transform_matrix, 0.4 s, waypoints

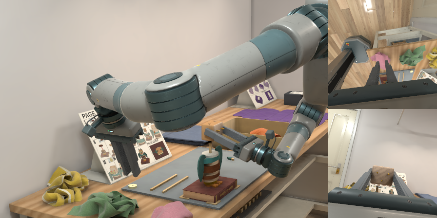R 499 -80 239, 94 3 35, 3 -100 0, 72. L 499 394 230, 1 -39 -92, 100 3 0, 20. Base. Camera -331 1461 680, 55 -81 -20, -83 -55 -3
right matrix: -0.348 0.029 0.937 0.499 -0.010 -1.000 0.027 -0.080 0.937 0.000 0.348 0.239; gripper: 0.072
left matrix: -0.027 1.000 0.007 0.499 0.920 0.028 -0.392 0.394 -0.392 -0.005 -0.920 0.230; gripper: 0.020
base: 0.000 0.000 0.000

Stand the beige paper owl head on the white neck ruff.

right matrix: -0.344 0.034 0.938 0.499 -0.009 -0.999 0.033 -0.070 0.939 0.003 0.344 0.237; gripper: 0.062
left matrix: -0.027 1.000 0.007 0.500 0.920 0.028 -0.392 0.392 -0.392 -0.004 -0.920 0.230
